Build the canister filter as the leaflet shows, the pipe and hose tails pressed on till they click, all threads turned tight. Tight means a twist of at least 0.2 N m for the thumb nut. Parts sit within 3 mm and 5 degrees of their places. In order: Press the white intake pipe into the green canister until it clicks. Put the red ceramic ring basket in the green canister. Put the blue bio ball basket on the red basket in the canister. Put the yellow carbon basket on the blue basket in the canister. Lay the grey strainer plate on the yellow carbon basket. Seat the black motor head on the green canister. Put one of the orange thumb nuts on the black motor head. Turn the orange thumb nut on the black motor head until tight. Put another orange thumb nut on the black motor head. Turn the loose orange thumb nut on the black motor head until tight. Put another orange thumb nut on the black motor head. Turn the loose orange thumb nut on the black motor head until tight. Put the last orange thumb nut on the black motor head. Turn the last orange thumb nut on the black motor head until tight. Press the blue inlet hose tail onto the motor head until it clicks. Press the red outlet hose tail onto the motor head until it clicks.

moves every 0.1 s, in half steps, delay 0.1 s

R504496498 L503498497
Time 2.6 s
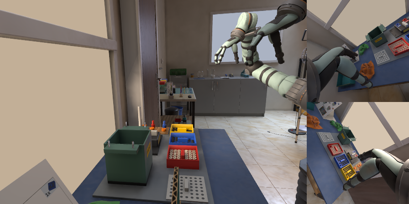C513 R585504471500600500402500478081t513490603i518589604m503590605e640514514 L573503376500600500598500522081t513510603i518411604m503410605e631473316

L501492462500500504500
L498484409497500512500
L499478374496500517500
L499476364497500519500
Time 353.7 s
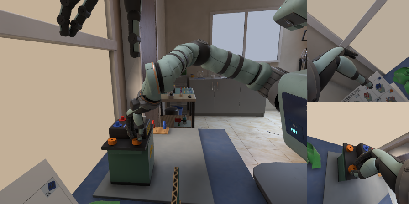C513 R485553379500600500437500577014t513526605i520553606m505552605e540494422 L482492318466594505593534487081t513510603i518411604m503410605e557482253

Rm500502502
hold
hold
R503500501498470501500m500503503
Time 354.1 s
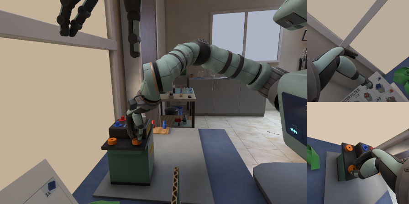C513 R485553379501600500438500579013t513526605i520552605m505551605e540494422 L482492319466594505593534487081t513510603i518411604m503410605e557482253

R503490501498422501500m500503503
R503488503498394501500m500504502
R502490506497384503500
R504492505497382503500m500499498
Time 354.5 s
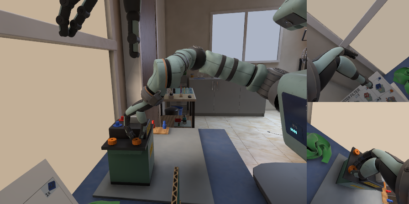C513 R485552379502600500405502530015t513526605i520553605m505555608e540498436 L482492319466594505593534487081t513510603i518411604m503410605e557482253

R504494505497384503500
R504496505499384503500
R501496504499382503500
R501500502496382501500
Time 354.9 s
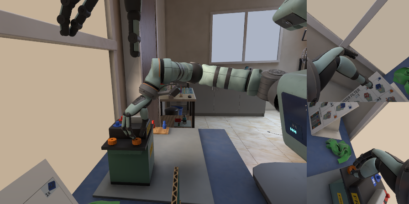C513 R485552379501600501416502445014t513526605i520553605m505553606e542514454 L482492319466594505593534487081t513510603i518411604m503410605e557482253

R499508503496384501500
R501510502499444503500
R504508501501540502500
R506504500502598499500e510464518
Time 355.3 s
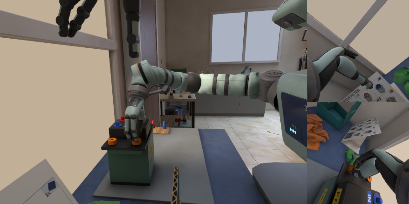C513 R485554380501600500456500410014t513526605i520553605m505552605e541525454 L482492319467594505593534487081t513510603i518411604m503410605e557482253

R505502502500614500500
R503504501500618500500
R502504499500618500500
R502504499500618500500m500498500
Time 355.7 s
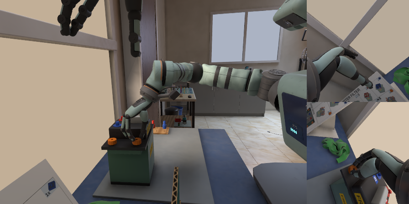C513 R485554379501600499401501485015t513526605i520553605m505554605e541510450 L482492319466594505593534487081t513510603i518411604m503410605e557482253

R502504499503618501500
R504502499503618501500m501499501
R504500499503618501500
R504494499501556502500
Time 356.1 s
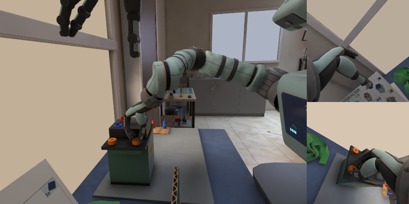C513 R485554379501600499419501558014t513526605i520553605m505553604e539499434 L482492319466594505593534487081t513510603i518411604m503410605e557482253

R504488499501460502500
R504488505498404501500m500499501
R503490509498386501500m499500500
R503494508499382503500
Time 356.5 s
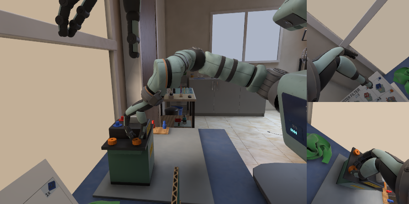C513 R485552379502600500402502519014t513526605i520553605m506552606e540503443 L482492319466594505593534486081t513510603i518411604m503410605e557482253

R503496503499382503500
R503496501499382503500
R501496502498384501500
R501500504496384501500
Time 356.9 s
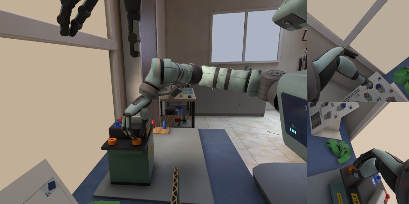C513 R485552379501600501417502445014t513526605i520553605m505552605e542515454 L482492319466594505593534487081t513510603i518411604m503410605e557482253

R501508504496384501500
R501510502499444503500
R502506499500540500500
R504504501502598499500
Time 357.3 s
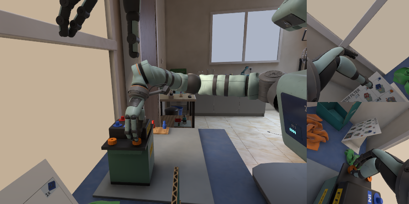C513 R485554380501600500456500410013t513526605i520553605m505552605e541526453 L482492319467594505593534487081t513510603i518411604m503410605e557482253

R504502501501614502500
R503504501500618500500
R503504501500618500500m501501501
R502504499502618499500
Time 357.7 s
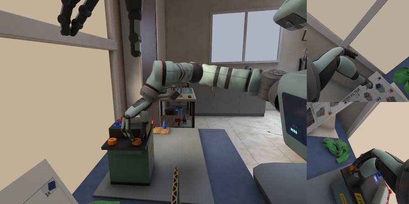C513 R485554379501600500403501474014t513526605i520553605m505553604e542514454 L483492319466594505593534487081t513510603i518411604m503410605e557482253

R502504499503618501500
R502502499503618501500
R502500499503618501500
R502494499501558502500m500501502
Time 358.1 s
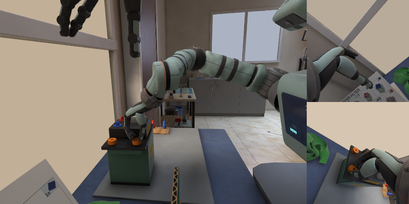C513 R485554379502600499426502567014t513526605i520553605m506552604e539496427 L482492319466594505593534487081t513510603i518411604m503410605e557482253

R504488501499462503500
R504488505499402503500m500500501
R503490509499384503500
R503492508499382503500m500499499
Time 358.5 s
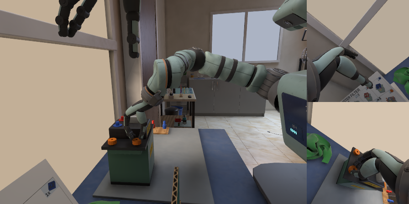C513 R485552379502600500405502530014t513526605i520553605m506553606e540500437 L482492319466594505593534487081t513510603i518411604m503410605e557482253

R503494503499382503500
R503496501499382503500
R501498502497384503500
R499502504496384501500
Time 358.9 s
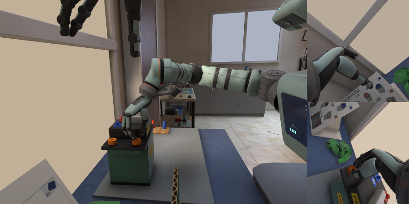C513 R485552379501600501417502445014t513526605i520553605m506552605e542515454 L482492319466594505593534487081t513510603i518411604m503410605e557482253

R499508504498384501500
R501508502499444503500
R504506499501540502500
R506502500502598499500
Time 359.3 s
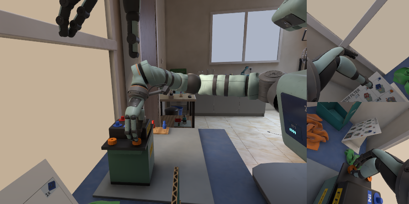C513 R485554380501600500456500410014t513526605i520552605m506552604e541526454 L482492319467594505593534487081t513510603i518411604m503410605e557482253

R506502500500614500500m499501501e504450501
R503502501500618500500
R500504500500618500500
R500504500501618502500
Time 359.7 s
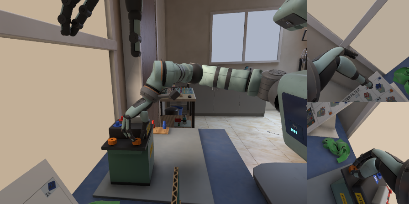C513 R485554379502600500403501474014t513526605i520552605m505552604e542514454 L483492319466594505593534487081t513510603i518411604m503410605e557482253

R502502499503618501500m500501502
R502500499502618499500m500502503
R503500501503618501500
R503494501503556503500m501503502
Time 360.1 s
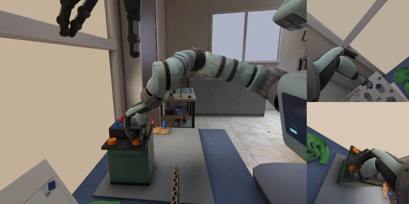C513 R485554379502600499419502558013t513526605i520553605m505551605e539500434 L482492319466594505593534487081t513510603i518411604m503410605e557482253

R503488501501462502500
R503488508498404501500
R503490509497386503500m500500499
R504494505497382503500m500499499
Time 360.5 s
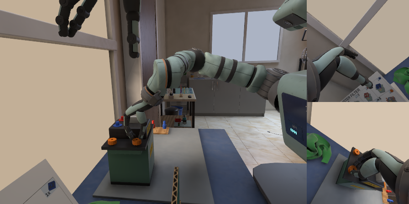C513 R485552379502600500405502530015t513526605i520552605m506554606e539500437 L482492319466594505593534486081t513510603i518411604m503410605e557482253

R503496503499382503500
R503496501499382503500
R501496502499382503500
R499500504498382501500
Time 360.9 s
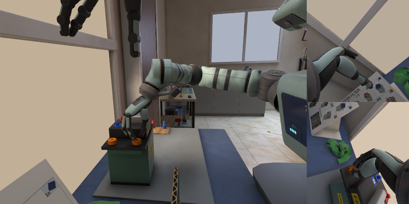C513 R485552379501600501417501445014t513526605i520552605m506553605e542516454 L482492319466594505593534487081t513510603i518411604m503410605e557482253

R501508504498384501500
R503508501497414503500
R502502499498460501500
R504498499500490500500
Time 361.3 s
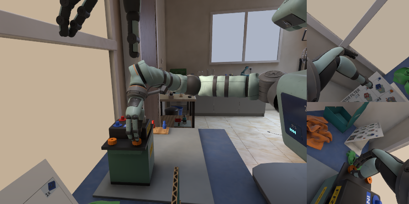C513 R485554380500600499473499404014t513526605i520552605m506552605e540527452 L482492319466594505593534487081t513510603i518411604m503410605e557482253

hold
hold
R501500502502532499500
R503502501502580499500
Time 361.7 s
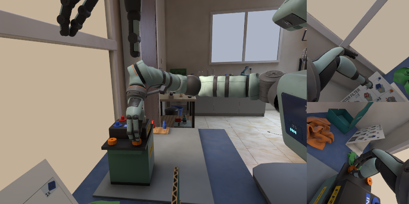C513 R485554379501600500471500404014t513526605i520552605m506552605e540528452 L482492319466594505593534487081t513510603i518411604m503410605e557482253

R504504501503608501500
R505504502500616500500m499500501
R503504501500618500500
R502504499500616500500
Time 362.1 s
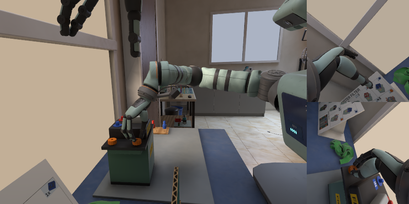C513 R485554379501600500411501454015t513526605i520552605m505554605e543517456 L482492319466594505593534487081t513510603i518411604m503410605e557482253

R502504499500616500500
R502504499500618500500m500499501
R502504499502618499500
R504500499502616499500m501500502
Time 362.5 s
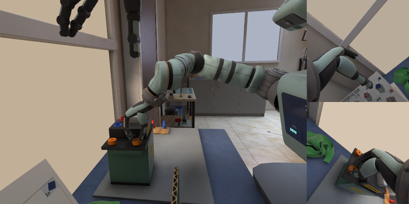C513 R485554379501600499408501540014t513526605i520552605m505552604e540503441 L482492319466594505593534487081t513510603i518411604m503410605e557482253

R504494499501556502500
R504488499501460502500
R504488505500402500500
R505492509498386501500m500500499
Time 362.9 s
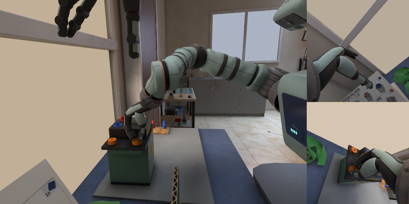C513 R485553378501600500413501550014t513526605i520552605m506553606e539497431 L482492318467594505593534487081t513510603i518411604m503410605e557482253

R504496505498382501500
R503496501498382501500
R503496501498382501500
R503496503498382501500
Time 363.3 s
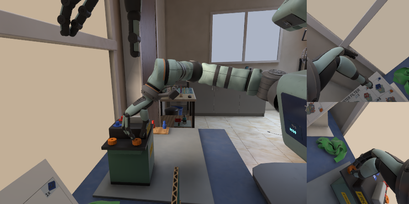C513 R485552379501600501406501465014t513526605i520552605m506552605e541512452 L482492319466594505593534487081t513510603i518411604m503410605e557482253

R501500504498384501500
R501508502498384501500
R501510502496444501500
R502506499498540501500
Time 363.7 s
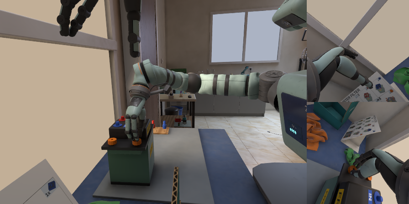C513 R485554380501600500462501408014t513526605i520552605m506552605e541525454 L482492319466594505593534487081t513510603i518411604m503410605e557482253

R503504501502598499500e510466518
R504504501503614501500
R503504501501618502500m500501501
R501504502500618500500
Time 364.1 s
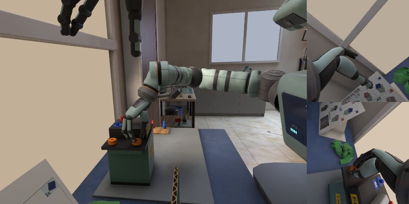C513 R485554379501600501412501453014t513526605i520552605m506553604e542519455 L483491319466594505593534487081t513510603i518411604m503410605e557482253

R500504500500618500500
R502504499501620502500m500501502
R502502499501618502500
R502500499503616501500m500502503
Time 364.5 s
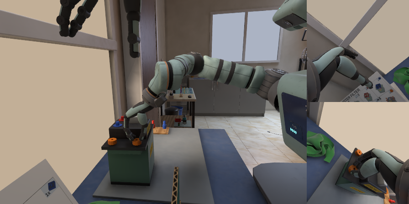C513 R485554379501600499408501539013t513526605i520552605m505552604e539504441 L482492319466594505593534487081t513510603i518411604m503410605e557482253

R503494501503558501500
R503488501501462502500
R502488506498402501500
R503490509497386503500
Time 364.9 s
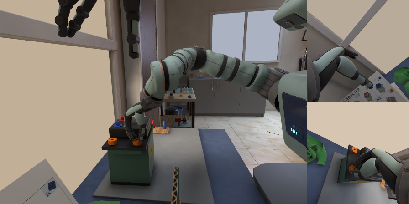C513 R485553378502600500408502540015t513526605i520552605m505554607e539501437 L482492318467594505593534487081t513510603i518411604m503410605e557482253

R504494507497384503500m500499499
R503496503499382503500
R501496502499382503500
R501496502498384501500m500500499
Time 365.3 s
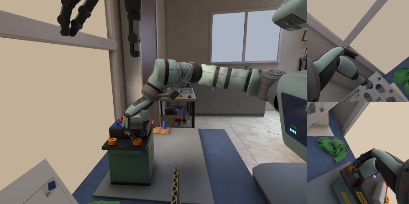C513 R485553379501600501411502454014t513526605i520552605m505553606e542517454 L482492319466594505593534487081t513510603i518411604m503410605e557482253

R501500504498384501500
R501506504496384501500
R501510502497444503500
R502508499499540503500
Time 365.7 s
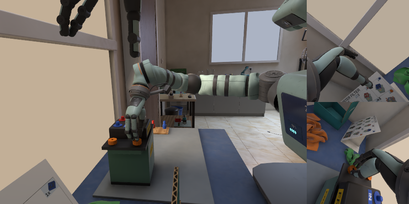C513 R485554380501600500462500408014t513526605i520552605m505553605e541526454 L482492319466594505593534487081t513510603i518411604m503410605e557482253

R504502501502598499500
R504502501502614499500m500501501
R503504501500618500500m500500501e493444475
R500504500500618500500
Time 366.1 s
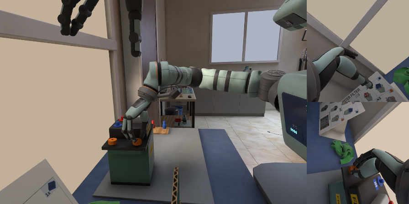C513 R486554379501600500412501453014t513526605i520552605m506553604e542519456 L483491319466594505593534487081t513510603i518411604m503410605e557482253

R500504500502620499500m500500502
R501504502503620501500
R501504504503618501500
R503504503503618501500
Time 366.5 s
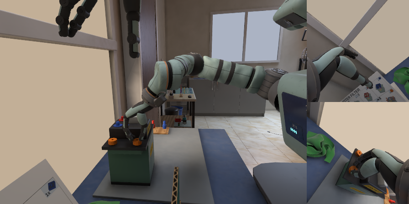C513 R485554379501600499408501539014t513526605i520552605m506553605e539504440 L482492318467594505593534487081t513510603i518411604m503410605e557482253

R504504505503588501500m499500502
R506504506501540502500
Rm498498502
Rm498497501
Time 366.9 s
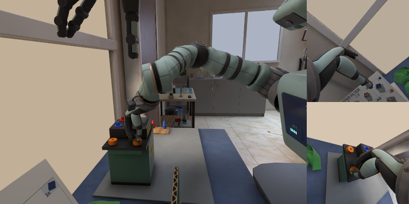C513 R484554378501600500438500579015t513526605i520552605m506554605e539496423 L482492318467594505593534487081t513510603i518411604m503410605e557482253

hold
R504498501500472500500t500494500i500506500m499507501
R506490500500428500500t500491500i500509500m499513501
R506486504499400503500t500492500i500508500m499514501
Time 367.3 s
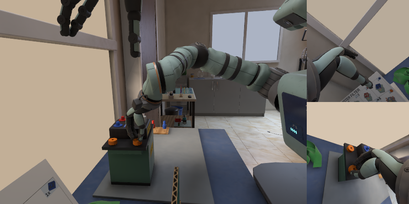C513 R485553379501600500426501567018t513524605i520555605m505554606e539496425 L482492318466594505593534487081t513510603i518411604m503410605e557482253

R504488507497392503500m500508500
R503492508498392501500m501501499
R502496506498392501500m501498499
R501498502499390503500
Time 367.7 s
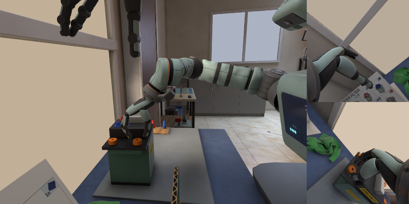C513 R486552379502600500400502493032t513518605i520561605m505563606e540508447 L482492319466594505593534486081t513510603i518411604m503410605e557482253

R501496502499390503500m500498500
R501496502498392501500
R499498504498392501500
R501504502496420501500
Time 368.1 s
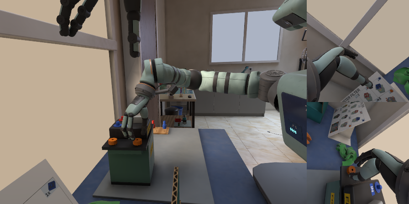C513 R485552380501600501437501422031t513517605i520561605m505561606e542521456 L482492319466594505593534487081t513510603i518411604m503410605e557482253

R502512499496464501500
R502516499
R502516499
R504510499
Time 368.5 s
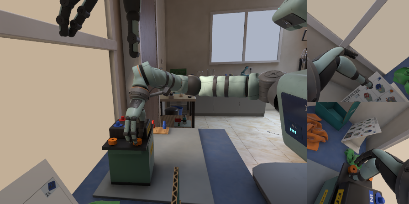C513 R485555379501600499460499408031t513517605i520561605m505561606e541528454 L482492319466594505593534487081t513510603i518411604m503410605e557482253

hold
R503500501
hold
Rt500501500i500499500m500499500
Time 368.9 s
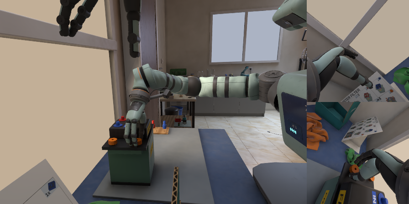C513 R485557379500600499460500409031t513517605i520561605m505561606e541529454 L482492319466594505593534487081t513510603i518411604m503410605e557482253

R503496501t500505500i500495500m500494500
hold
Rt500505500i500495500m500494500
Rt500500499i500494500m500494500
Rt500499500i500495500m500494500
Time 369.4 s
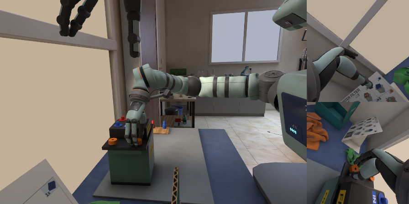C513 R485556379500600499460500409023t513521605i520557605m505555606e541529454 L482492319466594505593534487081t513510603i518411604m503410605e557482253

Ri500494500m500499499
Rt500501500i500499500m500498499
Rt501513497i499495498m500493497
Rt502523493i498491496m500489495
